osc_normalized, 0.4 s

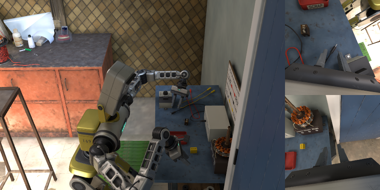R 460 -167 970, 55 15 -82, 25 -97 0, 31. L 336 427 830, -19 -51 -84, -94 35 0, 34. Base. Camera 521 -1236 2090, -19 80 -57, 98 21 -4

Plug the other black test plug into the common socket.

[0.000, 0.000, 0.000, 0.000, 0.000, 0.000, 0.44, -0.051, -0.087, -0.148, -0.004, -0.013, -0.014, 0.38, 0.000, 0.000, 0.000]
